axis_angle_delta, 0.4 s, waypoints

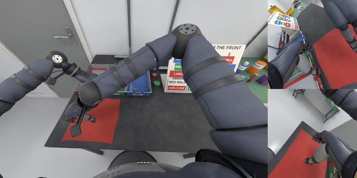R 318 195 88, 1 0 -100, 19 98 0, 78, tips 15 0 125, 21 93 125, 4 93 125, -13 94 122, -28 95 107. L 482 165 88, 1 1 -100, 19 98 1, 78, tips 15 0 125, 21 -93 125, 4 -93 126, -13 -94 122, -28 -95 107. Base. Head -8 50. Camera 126 -10 505, 64 -9 -77, -14 -99 0

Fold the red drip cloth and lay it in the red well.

right position: -2.6 -0.1 -3.8; rotation: -0.37 0.47 0.80 0.1; gripper: 7.8; thumb: 0.0 0.1 0.0; index: 0.0 0.0 0.0; middle: 0.0 0.0 0.0; ring: 0.0 0.0 0.0; little: -0.1 -0.1 0.0
left position: -2.5 -0.6 -3.8; rotation: -0.48 0.66 -0.58 0.2; gripper: 7.7; thumb: 0.0 0.0 0.0; index: 0.0 0.0 0.0; middle: 0.0 0.0 0.0; ring: 0.0 0.0 0.0; little: 0.0 0.1 0.0
base: 0.0 0.0 0.0
